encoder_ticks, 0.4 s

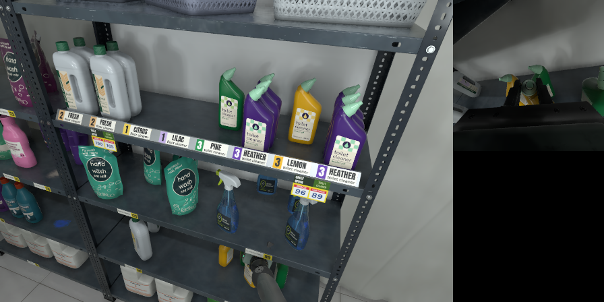R joints 79 95 62 102 -33 -5 -46, 638 -173 260, 85 34 -40, 22 -92 -32, 29. Torso joints 470. Base. Camera -145 -289 1240, 80 26 -54, 33 -94 3
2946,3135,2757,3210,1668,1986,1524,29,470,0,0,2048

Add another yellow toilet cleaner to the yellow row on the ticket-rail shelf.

3042,3283,2894,3098,1592,2304,1403,0,470,0,0,2048
